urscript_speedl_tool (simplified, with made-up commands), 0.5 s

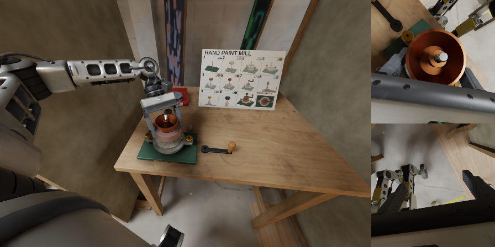R 441 258 -36, 0 100 0, 91 0 -42, 110. L -64 313 315, 29 82 -50, -86 0 -50, 91. Base. Head 25 42. Camera 413, 0 67 74, 100 0 0

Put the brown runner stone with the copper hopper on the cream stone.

right: speedl(in_tool([0.000, 0.000, 0.000, 0.00, 0.00, 0.00]), a=5)
right: rq_move(0)
left: speedl(in_tool([-0.031, 0.000, 0.043, 0.00, 0.00, 0.00]), a=5)
left: rq_move(69)
set_base([0.000, 0.000, 0.000])
set_head([0.00, 0.00])
